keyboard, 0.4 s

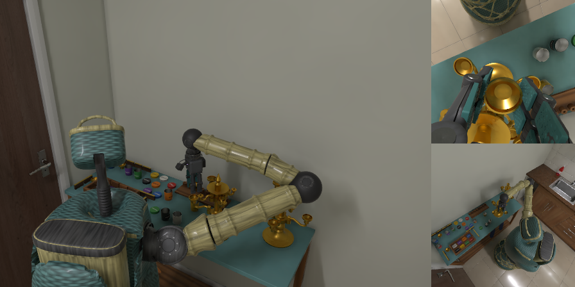R -57 887 1301, 4 100 1, -36 0 93, 40. Camera 1174, 2 46 89, 100 -4 0

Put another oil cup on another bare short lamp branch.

> d7 f1 w1 x9
